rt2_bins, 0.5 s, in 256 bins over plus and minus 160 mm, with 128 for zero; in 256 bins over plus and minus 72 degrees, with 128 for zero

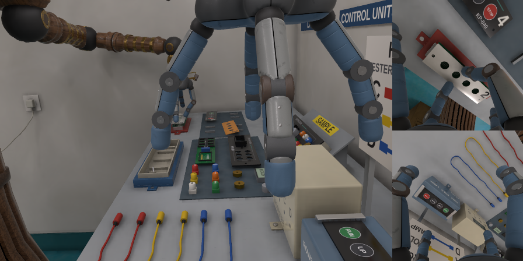R 712 -392 253, 0 0 -100, 0 100 0, 195, tips 0 -110 179, 109 0 179, 0 109 179, -109 0 179. L 472 604 49, 0 0 -100, 100 3 0, 31, tips 0 24 179, 138 0 165, 0 -27 179, -132 0 168. Base. Camera 676 -718 351, -10 96 -28, 99 8 -7

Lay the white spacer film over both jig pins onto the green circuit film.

0 128 128 128 128 128 128 0 128 128 128 128 128 128 128 128 128 128 128 128 128 128 120 128 128 128 233 128 128 128 128 128 128 128 128 128 128 128 128 128 128 128
